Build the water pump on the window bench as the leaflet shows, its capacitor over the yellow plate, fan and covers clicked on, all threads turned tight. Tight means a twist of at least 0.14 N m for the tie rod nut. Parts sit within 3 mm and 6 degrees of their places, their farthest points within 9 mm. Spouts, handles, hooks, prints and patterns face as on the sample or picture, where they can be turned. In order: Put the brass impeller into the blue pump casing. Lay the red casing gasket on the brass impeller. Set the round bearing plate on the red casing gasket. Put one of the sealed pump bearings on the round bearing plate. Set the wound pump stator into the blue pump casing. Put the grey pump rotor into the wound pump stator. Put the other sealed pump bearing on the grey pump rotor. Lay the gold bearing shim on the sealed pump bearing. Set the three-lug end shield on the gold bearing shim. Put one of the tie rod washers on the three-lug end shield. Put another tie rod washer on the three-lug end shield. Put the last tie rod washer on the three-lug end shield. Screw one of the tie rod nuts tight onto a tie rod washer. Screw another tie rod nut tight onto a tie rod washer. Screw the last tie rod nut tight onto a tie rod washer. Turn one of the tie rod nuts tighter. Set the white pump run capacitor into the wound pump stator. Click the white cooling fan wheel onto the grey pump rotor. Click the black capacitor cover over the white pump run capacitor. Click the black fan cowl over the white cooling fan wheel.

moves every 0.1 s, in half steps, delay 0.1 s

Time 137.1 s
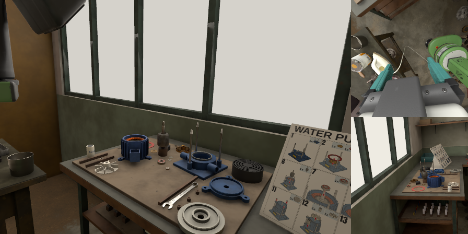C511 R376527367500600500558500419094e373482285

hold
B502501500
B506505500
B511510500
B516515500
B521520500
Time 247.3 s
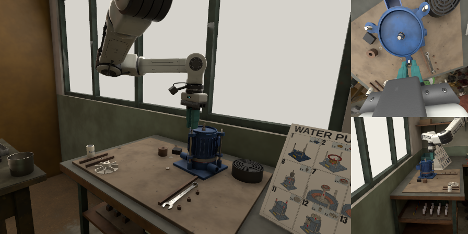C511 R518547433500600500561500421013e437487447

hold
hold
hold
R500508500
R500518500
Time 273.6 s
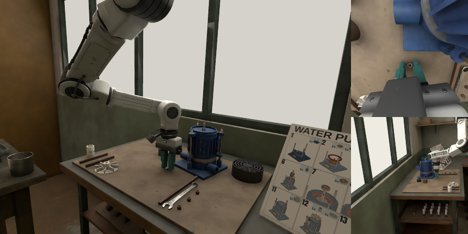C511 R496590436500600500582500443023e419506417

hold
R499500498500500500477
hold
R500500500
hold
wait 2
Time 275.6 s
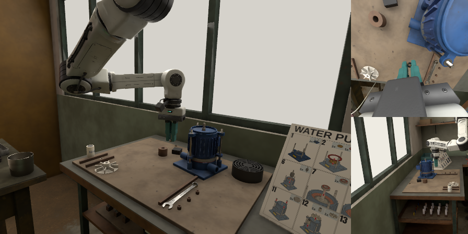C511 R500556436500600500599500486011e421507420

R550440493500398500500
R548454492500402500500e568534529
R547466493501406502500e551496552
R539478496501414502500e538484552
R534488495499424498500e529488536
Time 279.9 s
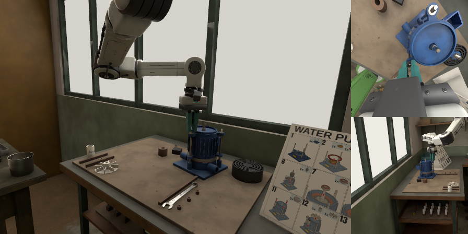C511 R518549433501600501600499504011e436486447

R500504500503612500500
R500504500503612500500
R500504500503612500500e518438529
R500504500504610502500
R500502500504610502500
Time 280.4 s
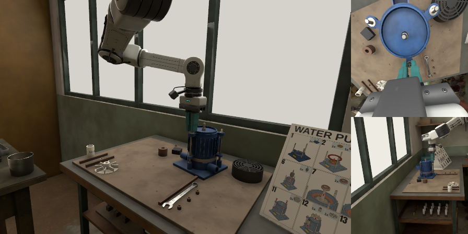C511 R518549433502600501555500417011e439470455

R500502500504612502500e510478510
R500502500504612502500e498500501
R500502500506610501500e501496502
R500502500506610501500e500498500
R500502500506610501500e498506497
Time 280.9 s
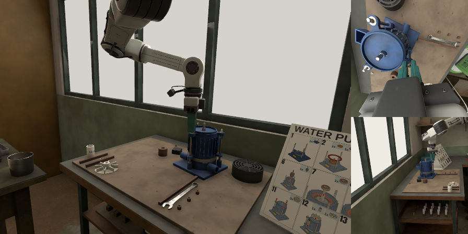C511 R518549433503600502457503410011e441467456

R500502500504610502500e500502500
R500502500504610502500e499504498
R500502500506610501500e503496500
R500500500506610501500e503496500
R500500500507610502500e496506498
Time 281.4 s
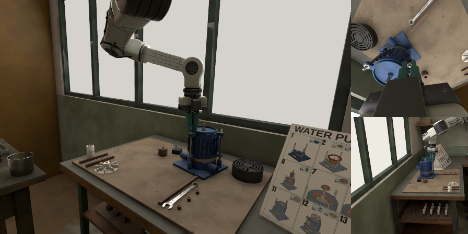C511 R518549433503600502401503489011e440466456

R500500500507610502500e499504498
R500500500507610502500e500498500
R500500500505610504500e499504498
R500500500505608504500e501496502
R500500500505600504500e500494503
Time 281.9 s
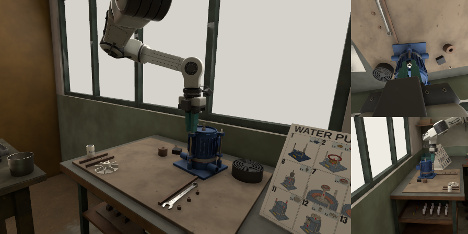C511 R518549433504600504438500579011e440467455

R500500500505584504500e499506498
R500500500504550502500
hold
hold
hold
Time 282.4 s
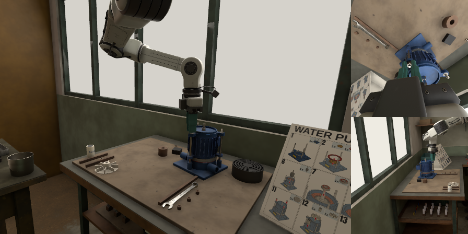C511 R517549433505600504474498596011e439467455

R500500500500500500510
R500500500500500500507
hold
hold
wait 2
R500498500500482500500
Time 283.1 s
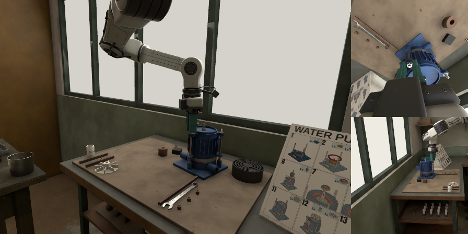C511 R518549433505600504474498596018e439467455

R500498500499452498500e488532487
R500500500496424495500
R500500500498406494500
R500500500498400494500
R500500500495398494500e481566464
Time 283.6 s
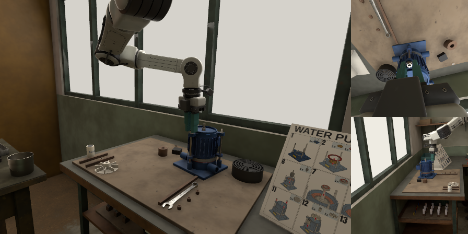C511 R518549433506600505418502557018e435479450

R500500500495396494500
R500500500497396492500
R500500500497396492500
R500500500494396492500e493572450
R500500500494396492500
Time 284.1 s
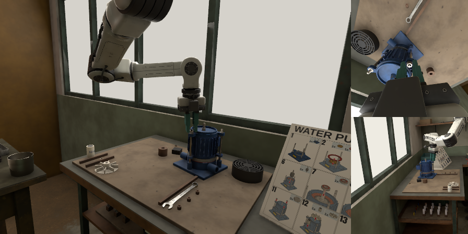C511 R518549434507600506407509465018e431497438

R500500497494396492500e502558456
R500500500494398492500e500526480
R500500500494398492500e498510491
R500500500493396490500e498506491
R502500499493396490500e498508491
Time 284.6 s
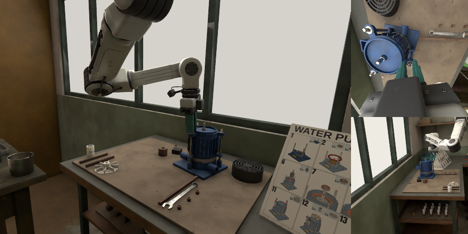C511 R518549433509599508477510403018e431505431

R500500500493396490500e498502497
R500500500492396489500e495504494
R499500498492398489500e498512487
R499500498490398490500e499510488
R500500500490396490500e498504494
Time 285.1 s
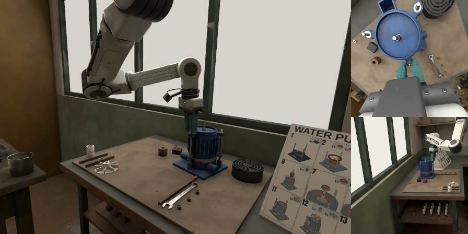C511 R518550433510599509566500425018e430507429

R500502500492396489500e497504492
R500502500491398487500e495504494
R500500500491398487500e497508490
R500500500491396487500e498506491
R502500499491396487500e501510487
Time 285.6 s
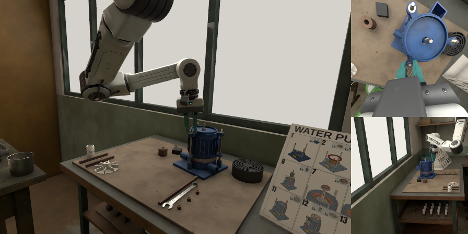C511 R518550433511599511598487512018e430509427

R500500500489402488500e499510488
R500500500489414488500e499510488
R500500500494438492500e496500498
R500500500498470497500
hold
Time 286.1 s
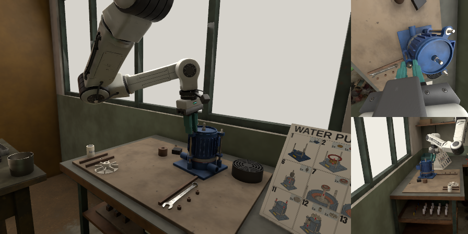C511 R518550433512599512570483570018e430510425

hold
hold
R500500500500500500481
hold
hold
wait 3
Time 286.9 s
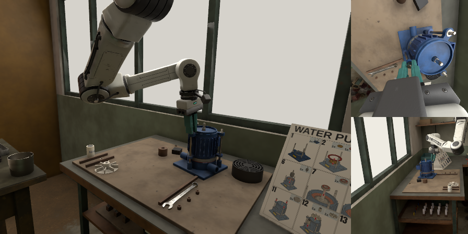C511 R518550434512599512569483570012e430510425

R500498500503518500500
R500498500506548505500
R500498500509574508500e492442550
R500498500513592511500
R499498498515600511500
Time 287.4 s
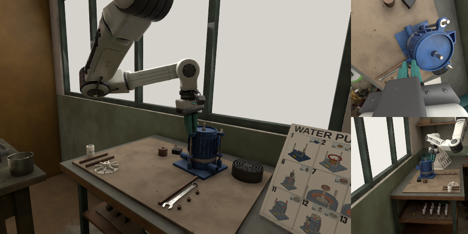C511 R518550434512599511592485536012e428500434

R499498498515602511500
R499498498513602511500e509418553
R499498498511602512500
R499498498512602513500
R499498498514602512500
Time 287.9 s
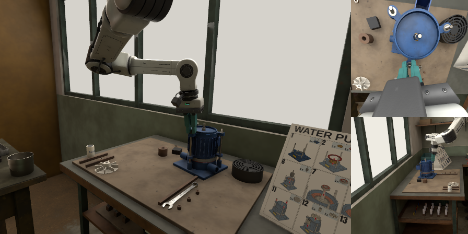C511 R518550434513599511583495445012e431479447

R499498498514602512500e534420542
R499498498514602512500e532434534
R499498498515602514500e524460522
R499498498515602514500e510486510
R497498500515602514500e504500502
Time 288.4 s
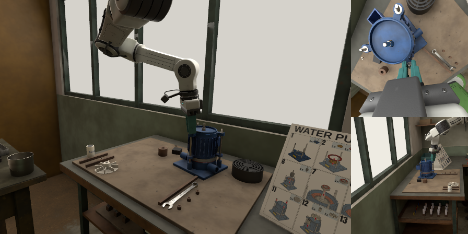C511 R518551433513599510503510401012e437466454

R500498500517602513500e504502502
R500498500517602513500e501504502
R500498500515602511500e498508497
R500498500515602511500e499504498
R500498500515602511500e497502500
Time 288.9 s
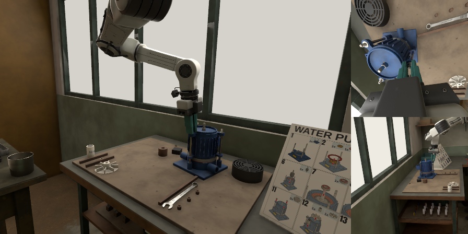C511 R518551433512599511420516442012e437466454

R500498500514602512500e502496503
R500498500513602511500e500496500
R500498500513604511500e497496500
R500498500513602511500e497498500
R500498500513602511500e496502498
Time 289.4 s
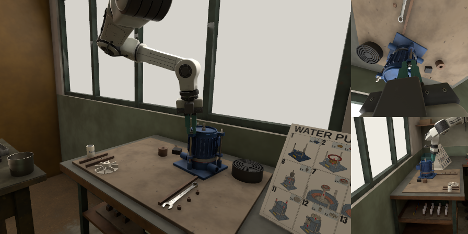C511 R518551433512599511406508533012e437466454

R500498500513602511500e497498500
R500498500513598511500e500498500
R500498500513588511500e504498502
R500498500510562507500e508494504
R500498500506530505500
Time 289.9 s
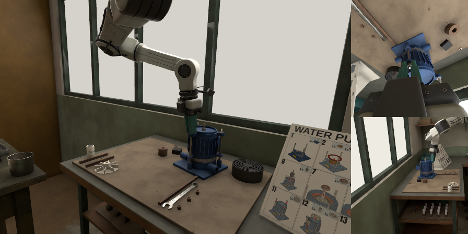C511 R518550433513599510464495593012e437465454

hold
hold
R500498500505522504500e503504500
R500498500508544504500e498506497
R500498500509552506500e499504498
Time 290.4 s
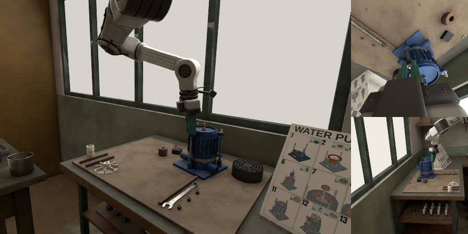C511 R518550433512599511482492598012e437465454

R500498500509550506500e497504500
R500498500506532505500
hold
hold
R500498500503500500510
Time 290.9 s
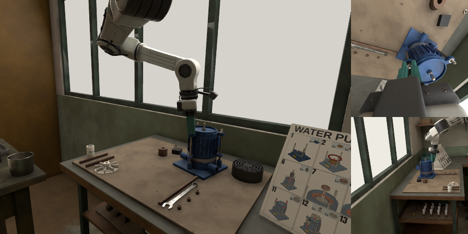C511 R518550433512599510511488599012e437465454

R500498500503500500506
hold
hold
hold
hold
R500500500500494500500
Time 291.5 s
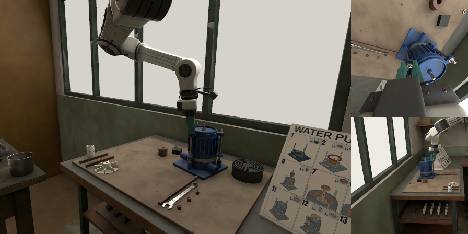C511 R518550433512599511511487599018e438465455

R500500500496468495500e496502498
R500498500493438490500
R500498500490416490500
R500500500487404489500
R498500501487398489500
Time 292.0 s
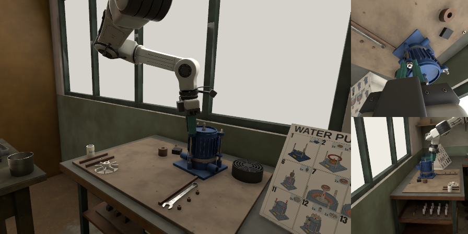C511 R518550433512599511462494592018e433474450

R499498498487396489500
R500498500488398487500e479578451
R500500500489398488500
R500500500487398489500
R502500499487398489500e497580445
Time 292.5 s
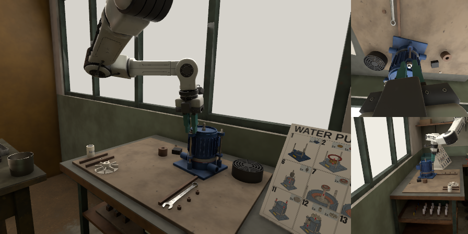C511 R518550433512599511403510522018e428494438

R500498500489398488500
R499498498489398488500
R500500500488398487500e506550458
R500500500486398488500e505528476
R500500500487398489500e504510492
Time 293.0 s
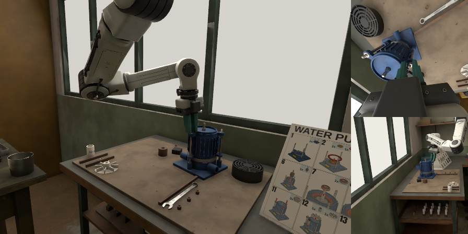C511 R518550433513599511428517433018e429510425

R500500500487396489500e503500500
R500500500486396488500e500498503
R500500500488398487500e500498503
R500500500489398488500e500498503
R500498500487398489500e501498502
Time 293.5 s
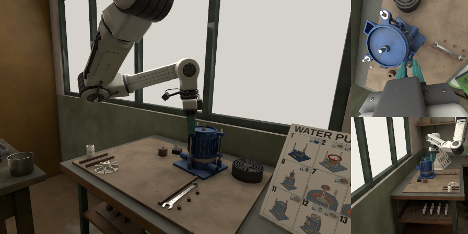C511 R518550433513598512515510402018e429510425

R500500500486398488500e500496503
R500500500486396488500e501508494
R500500500486396488500e501510492
R502500499488398487500e501504494
R499500498489398488500e500500500
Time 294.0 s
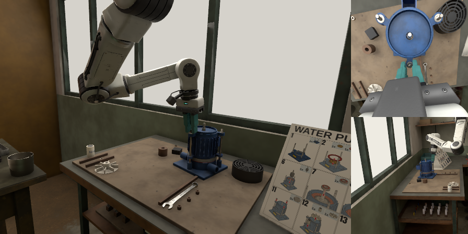C511 R518550434512599511590494456018e429511424

R499500498487398489500e500500500
R500500500487408489500e500500500
R502500499490424490500e500504497
R500500500495454494500
Re499500498
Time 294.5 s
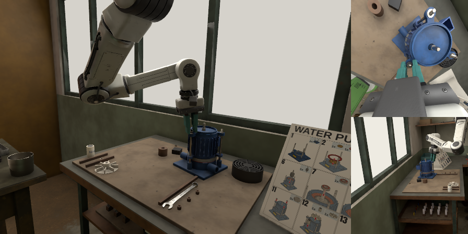C511 R518550433512599512592484535018e430512424

hold
R500500500500500500500
hold
R499500498500500500482
hold
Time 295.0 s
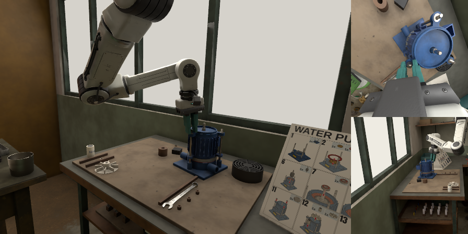C511 R518550433512598512591484538018e429511424

R500498500
hold
hold
hold
R500500500500506500500
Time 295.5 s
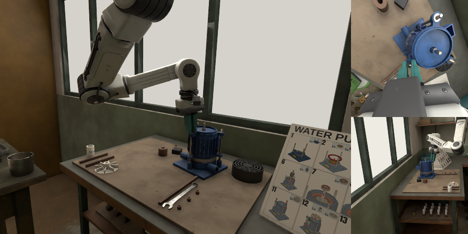C511 R518550433512599512591484538012e430511424

R500500500502532503500
R500500500508562507500
R500500500513584511500
R500500500514596512500
R500500500513600511500
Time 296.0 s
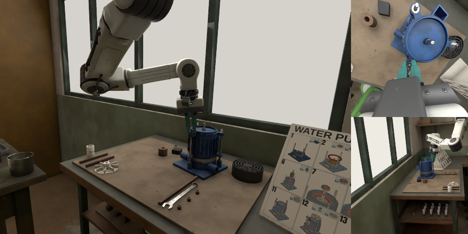C511 R518550433512599512597490480012e428499434

R500500500513600511500e504418556
R500500500514602512500
R499500498512602513500
R499500498512600513500
R500500500515602514500
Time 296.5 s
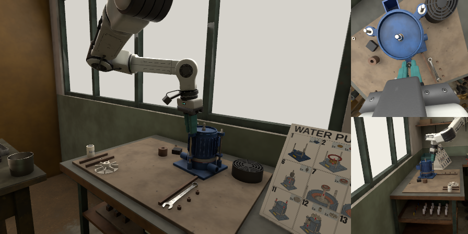C511 R518550433513599510541504409012e431478448

R500498500517602513500
R500498500517602513500e530444530
R500498500517602513500e523462521
R498498501517602513500e508488507
R498498501515602511500e500498500
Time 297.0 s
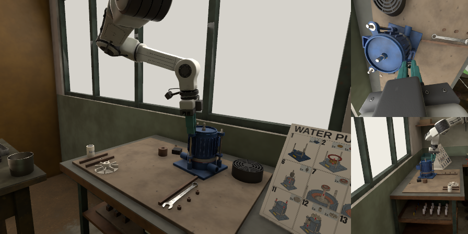C511 R518550433512599510449515415012e437465454

R500498500515602511500e501498502
R500498500515602511500e499504498
R500498500515602511500e494512495
R500498500514602509500e495504496
R500498500513602511500e496502498
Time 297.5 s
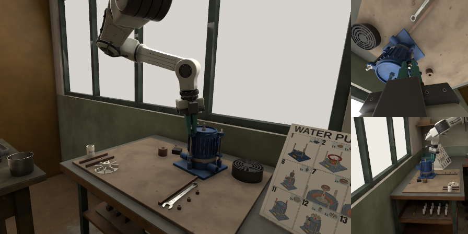C511 R518550433512599511401513494012e437466454

R500498500513602511500e500496500
R500498500513602511500e497498500
R500498500513602511500e500496500
R500498500514600512500e501500502
R500498500513592511500e501498502
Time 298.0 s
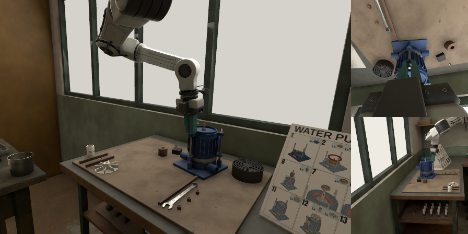C511 R518550433512599511437499578011e437466454

R500500500512576509500e502496503
R500500500506546505500
hold
hold
hold
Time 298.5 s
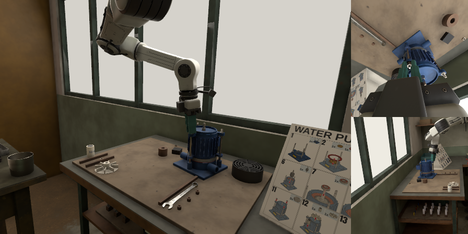C511 R518550433513599510469494595011e437464454

R500498500503500500510
R500498500503500500507
hold
hold
hold
hold
